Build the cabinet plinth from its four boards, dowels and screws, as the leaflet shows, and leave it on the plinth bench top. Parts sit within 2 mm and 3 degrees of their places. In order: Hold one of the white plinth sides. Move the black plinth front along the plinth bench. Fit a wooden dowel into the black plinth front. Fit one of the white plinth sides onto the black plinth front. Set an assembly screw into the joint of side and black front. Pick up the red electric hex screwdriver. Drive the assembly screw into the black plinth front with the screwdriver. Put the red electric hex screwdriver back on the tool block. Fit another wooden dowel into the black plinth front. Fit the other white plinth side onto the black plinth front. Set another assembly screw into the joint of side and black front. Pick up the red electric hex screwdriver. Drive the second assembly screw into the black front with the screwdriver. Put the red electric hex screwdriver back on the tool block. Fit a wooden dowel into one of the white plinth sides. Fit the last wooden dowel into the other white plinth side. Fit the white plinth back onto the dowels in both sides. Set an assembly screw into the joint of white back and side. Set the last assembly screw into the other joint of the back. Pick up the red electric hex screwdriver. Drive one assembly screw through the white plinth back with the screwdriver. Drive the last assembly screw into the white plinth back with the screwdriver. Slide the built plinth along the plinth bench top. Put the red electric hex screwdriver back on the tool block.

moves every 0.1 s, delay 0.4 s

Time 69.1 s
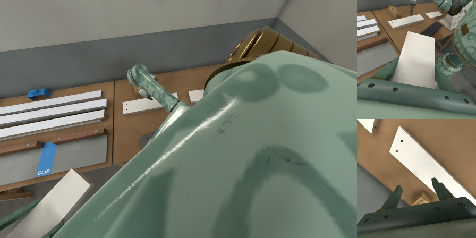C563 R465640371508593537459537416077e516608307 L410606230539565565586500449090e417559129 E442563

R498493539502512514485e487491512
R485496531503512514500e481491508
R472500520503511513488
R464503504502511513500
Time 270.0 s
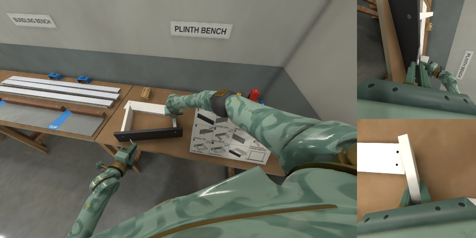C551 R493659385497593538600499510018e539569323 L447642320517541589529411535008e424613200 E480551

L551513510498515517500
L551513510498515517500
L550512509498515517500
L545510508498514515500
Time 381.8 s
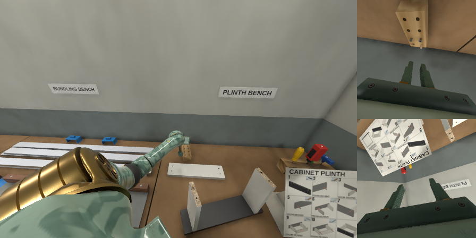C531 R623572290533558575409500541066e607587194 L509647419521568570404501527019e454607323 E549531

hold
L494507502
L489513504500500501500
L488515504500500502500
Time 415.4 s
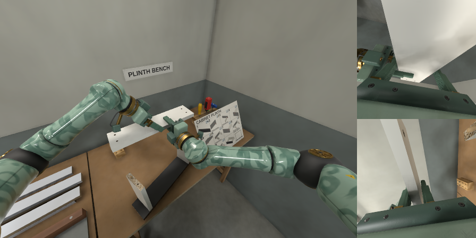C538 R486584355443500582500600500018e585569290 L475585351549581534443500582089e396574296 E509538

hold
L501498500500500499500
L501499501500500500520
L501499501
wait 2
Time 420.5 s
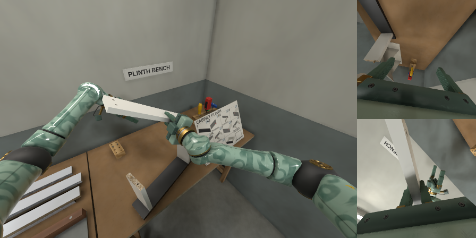C538 R486577355443501582450579465018e585578285 L436599383549581533443500582109e396574296 E509538

R500495499487499520500
R501498499487500519500
R500498499487500519500
R500499499487500520500
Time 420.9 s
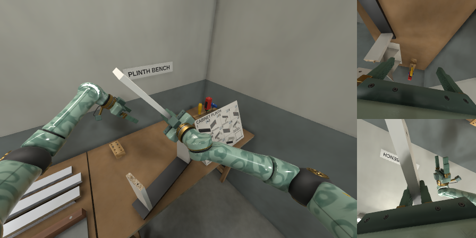C538 R486573355443501582430551451018e583583283 L436599383549581534443500582109e397574296 E509538

R500499499487500520500
R500499499487500519500
R501498499487500519500e493510493
R500498499487500519500
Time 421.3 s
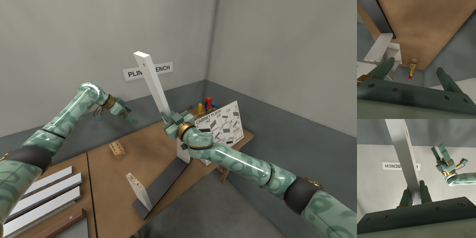C538 R486573355443501582419516443018e580590279 L436599383549581533443500582109e396574296 E509538

R500499499488500519500
R501499499488500519500
R500499499487500519500
R500498499487500520500
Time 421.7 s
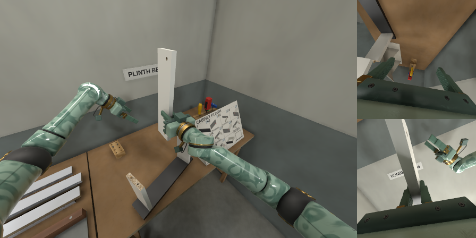C538 R486573355443501582419484444018e577594277 L436599383549581533443500582109e397574296 E509538

R500498499488500520500
R501499499488500519500
R501499499488500519500
R500498499488500519500e489507493
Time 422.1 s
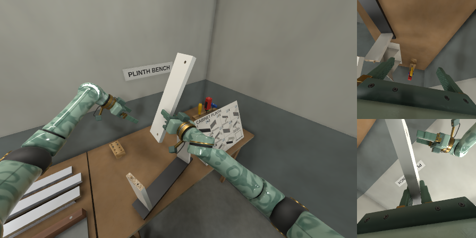C538 R486573355443501582431446453018e570601271 L436600383549581533443500582109e396574296 E509538

R500498500487500519500
R500499499487499519500
R500499499488500519500
R500498499488500519500
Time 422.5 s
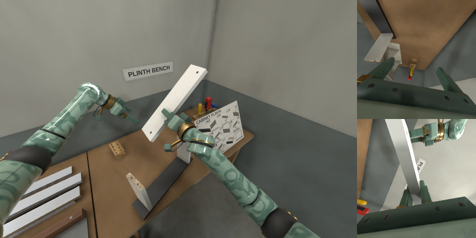C538 R486573355443500582449422465018e566605268 L436600383549581533443500582109e397574296 E509538

R500498499488500519500
R501499499489500517500
R501499499494500510500
hold
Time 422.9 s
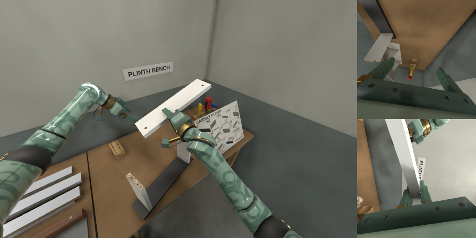C538 R486573355443501582479403486018e558608263 L436599383549581533443500582109e396574296 E509538

hold
R500499499500500500500
hold
hold
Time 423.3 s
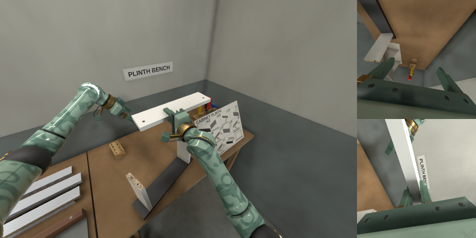C538 R486573355443500582499400500018e554610260 L436599383549581533443500582109e397574296 E509538

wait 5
R497507488501496500500
R494516476501492500500
R492522468501489500500
R491526464501487500500
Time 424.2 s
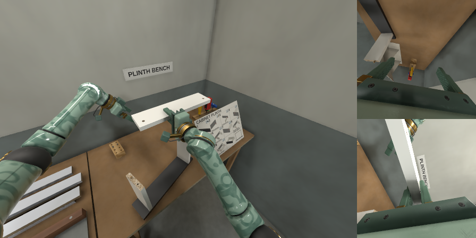C538 R486573355443501582500400501018e554610260 L436599383549581533443500582109e397574296 E509538

R491528463501486500500
R491529462501487499500
R491529463501492499500
R492529464501497500500
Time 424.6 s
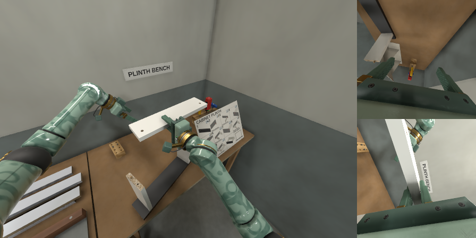C538 R484579347435500576500400501018e561612256 L436599383549581533443500582109e397574296 E509538

R493524468
R494520475
R497511486
hold
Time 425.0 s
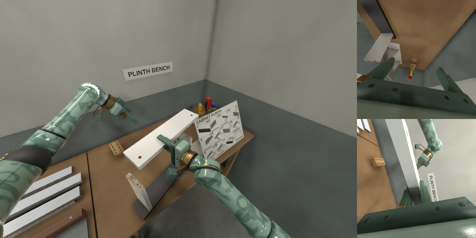C538 R479594329423500563500400500018e573616246 L436599383549581533443500582109e396574296 E509538

R500499499
hold
R500499499
R499503501
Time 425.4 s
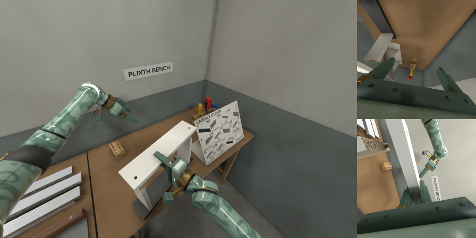C538 R478601320422500563500400500018e572618239 L436599383549581534443500582109e397574296 E509538

R498507503
R497509503500500499500
R497509503
R498509503
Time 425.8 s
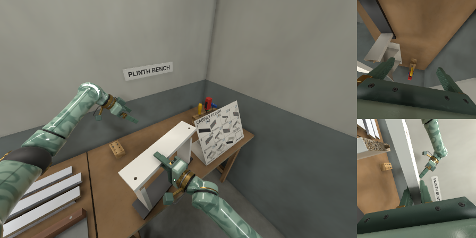C538 R477602320422500563500400500018e572618239 L436599383549581534443500582109e396574296 E509538

R498508502500500499500
R499504501
R500500500
hold
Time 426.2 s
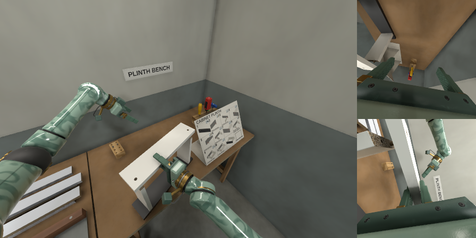C538 R476606322422501563499400501018e572618240 L436599383549581534443500582109e397574296 E509538

hold
R500499500501500501500
R500500501
hold
R501499500
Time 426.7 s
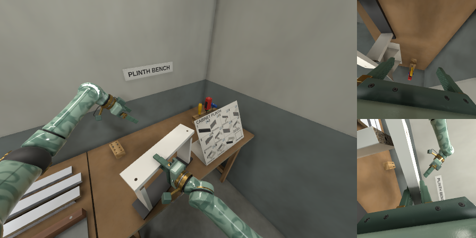C538 R476608322422502563498400501018e572618240 L436599383549581534443500582109e397574296 E509538

hold
hold
R500501499
R500503499
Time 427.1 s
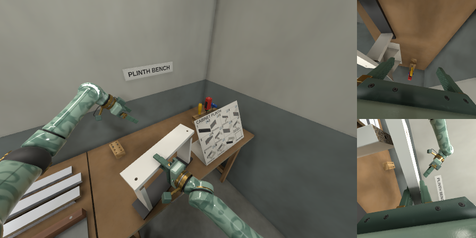C538 R476608323422501563499400501018e572617241 L436599383549581533443500582109e397574296 E509538

R500504499
R500504499
R500505500
R500506500
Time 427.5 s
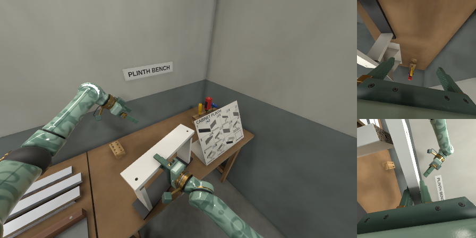C538 R476609323422501563499400501018e572617241 L436599383549581533443500582109e397574296 E509538

R500506500499500499500
hold
hold
R499505500
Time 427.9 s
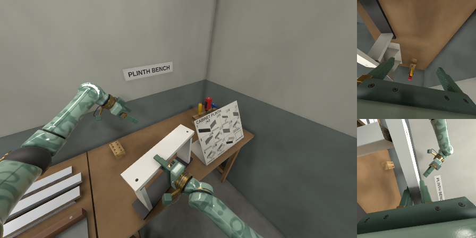C538 R476610323422499563501400499018e572617241 L436599383549581534443500582109e396574297 E509538

R499503501
R498503501
R498503500
R499503499
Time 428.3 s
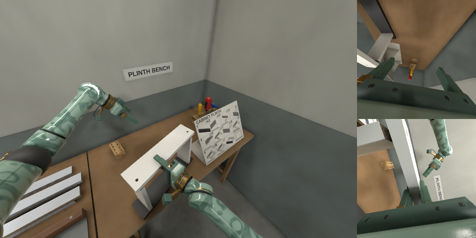C538 R476610323422498563501400499018e572617241 L436599383549581534443500582109e396574297 E509538

R500503498
R500503497
hold
R501503498499500499500
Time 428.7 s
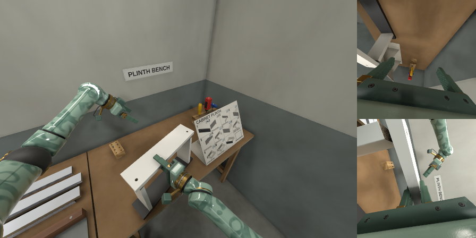C538 R475610323422499563500400499018e572617241 L436599383549581534443500582109e396574296 E509538

hold
R502503499
R502503500
R502503501
hold
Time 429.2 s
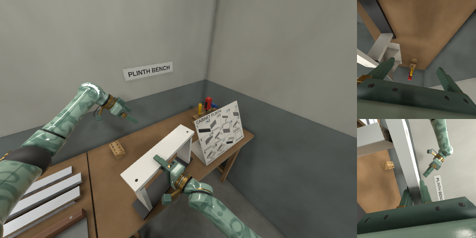C538 R476610323422499563501400499018e572618240 L436599383549581534443500582109e397574296 E509538

R501503502
R500503502
hold
R499503501
R499505500
R500506499
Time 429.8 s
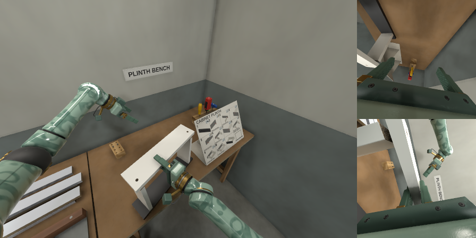C538 R476610323422499563500400499018e572617241 L436599383549581534443500582109e396574297 E509538

R500507499
R500508500 L500500500
hold
hold
R500505500
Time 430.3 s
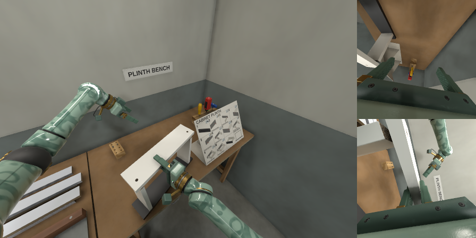C538 R476610323422498563501400498018e572617241 L436599383549581534443500582109e396574296 E509538

R500503500
R500500500
R500498499
R500495499
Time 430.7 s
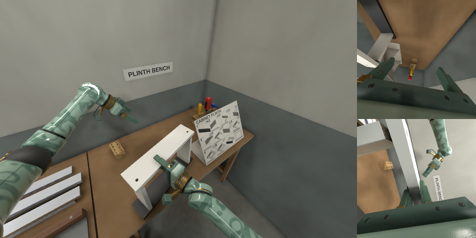C538 R476610323422497563502400498018e572617241 L436599383549581534443500582109e396574297 E509538

R500493499
hold
hold
hold
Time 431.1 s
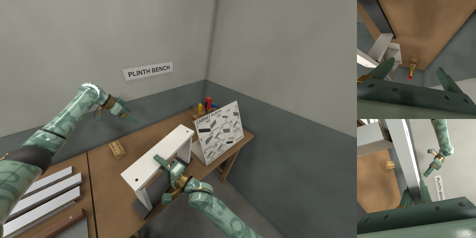C538 R476610323422501563499400500018e572617240 L436599383549581533443500582109e397574296 E509538

Re501499502
R500498499501500499500
hold
hold
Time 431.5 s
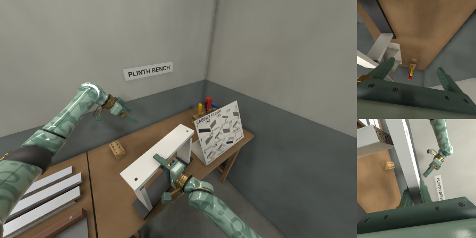C538 R476608323422501563500400501018e572618240 L436599383549581534443500582109e397574296 E509538

hold
R500500500
R500502500
R500503499
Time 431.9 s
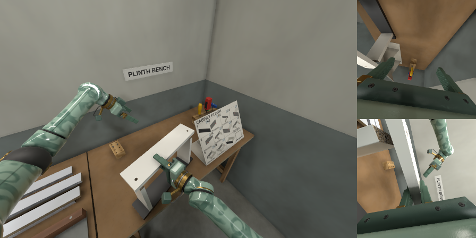C538 R476608323422501563499400501018e572617240 L436599383549581534443500582109e397574296 E509538

R500504499
R500503499
R500503499
R500505499
R500507499
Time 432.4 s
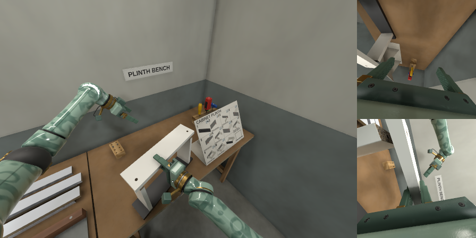C538 R476609323422501563499400501018e572617240 L436599383549581533443500582109e397574296 E509538

hold
hold
R499505501
R499504501
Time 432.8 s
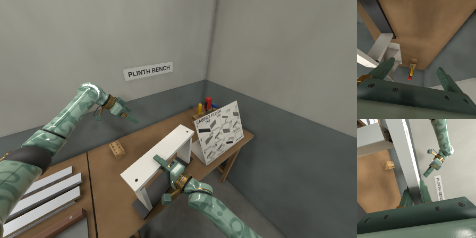C538 R476610323422499563501400499018e572617241 L436599383549581534443500582109e396574296 E509538

hold
R499504500
R499504499
R499504498
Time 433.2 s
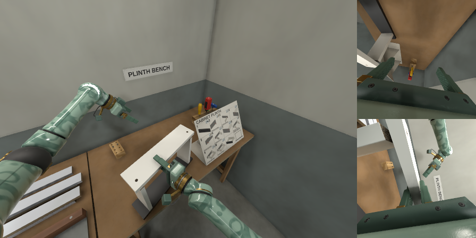C538 R475610323422498563501400499018e572617241 L436599383549581534443500582109e396574297 E509538

hold
R501501499
hold
R502501499
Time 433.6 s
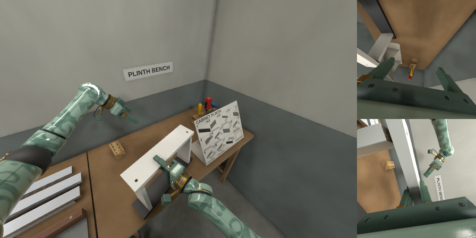C538 R475611323422501563499400500018e572618240 L436599383549581534443500582109e397574296 E509538

R502500500
hold
R502501501
R502501502
hold
R501501502
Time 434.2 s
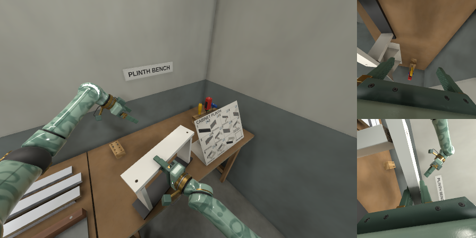C538 R476611322422501563499400500018e572618240 L436599383549581534443500582109e397574296 E509538

R500501502
R499501502
R500502501
R500503500
R500504500
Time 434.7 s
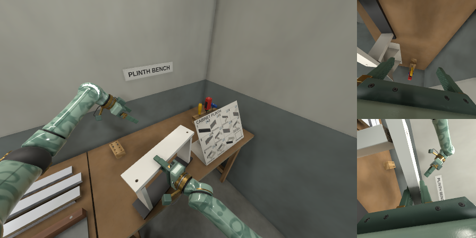C538 R476611323422501563499400500018e572617241 L436599383549581534443500582109e396574297 E509538

R500505500
hold
hold
R501501500
R501499500500500500532
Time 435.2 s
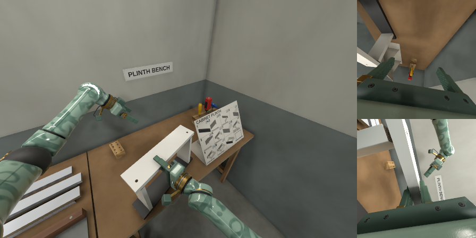C538 R475611323422500563500400499018e572617241 L436599383549581534443500582109e396574296 E509538

hold
hold
hold
R501499498
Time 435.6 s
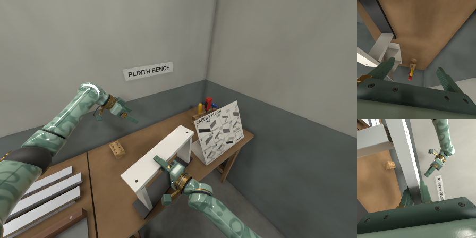C538 R476611323422500563499400500020e572617240 L436599383549581533443500582109e397574296 E509538

R508499493
R516500487
R520500484
R520500483
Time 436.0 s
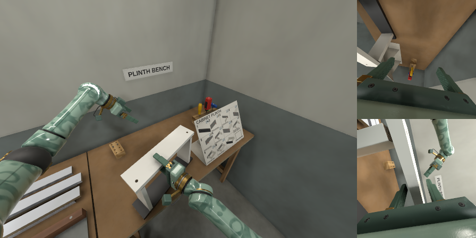C538 R476611323422500563500400499050e572617240 L436599383549581534443500582109e397574296 E509538

R519499484
R517499485
R511500491
hold
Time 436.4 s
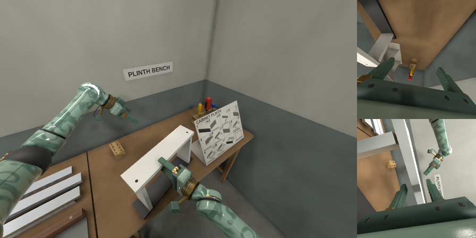C538 R483611317422500563499400499050e578617236 L436599383549581534443500582109e396574296 E509538

hold
hold
hold
R500499499
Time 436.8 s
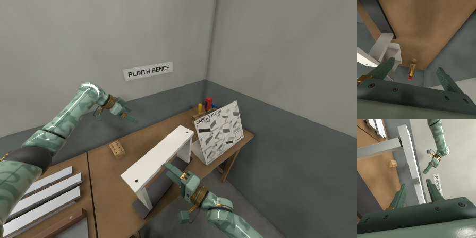C538 R489611312422500563500400500050e585616230 L436599383549581534443500582109e396574296 E509538

hold
R500500500e497501496
Re493503493
Re491504491
R501500500e489505489
Re487505487
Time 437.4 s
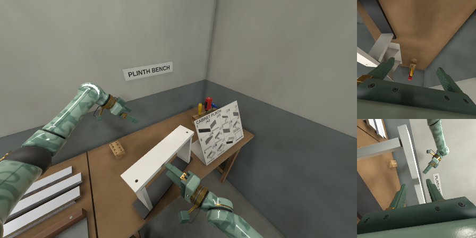C538 R489611312422500563500400499050e584617229 L436599383549581534443500582109e397574296 E509538

Re485504487
hold
hold
hold
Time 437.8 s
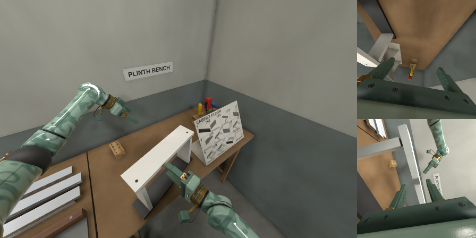C538 R489611312422500563500400499050e580618225 L436599383549581533443500582109e397574296 E509538

R512493495503495493500
R523486489507489486497
R531481486510484483500
R534477484511481481493e572458536
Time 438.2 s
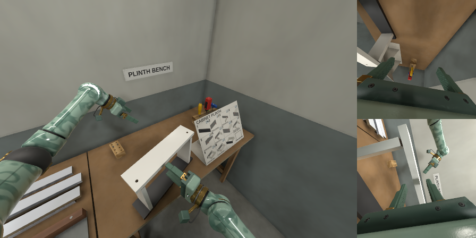C538 R489611312422500563500400499050e578619223 L436600383549581534443500582109e397574296 E509538

R532474483513480480500
R522473483514480481491
R497479487514479482500
R473487492515479482492
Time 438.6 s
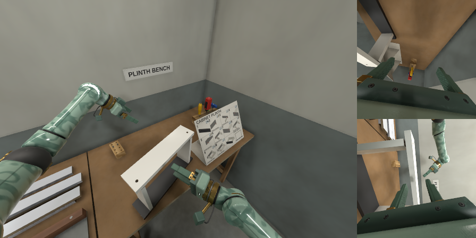C538 R497606309415508552484402489047e594612230 L436599383549581534443500582109e397574296 E509538

R461494497516479483500
R460498499516479483492
R461500499517479483500
R462501499517480484494
